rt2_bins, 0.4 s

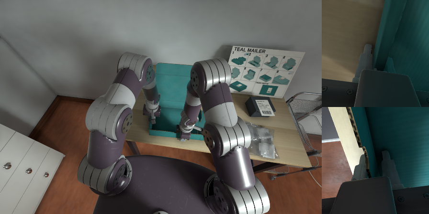R 333 -60 760, -3 0 -100, 100 7 -3, 24. L 419 138 762, -1 7 -100, 7 -100 -7, 15. Base. Camera 12 12 1534, 54 9 -83, 17 -99 0

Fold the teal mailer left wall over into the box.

0 128 128 159 131 116 128 158 128 127 123 128 128 128 234 128 128 128
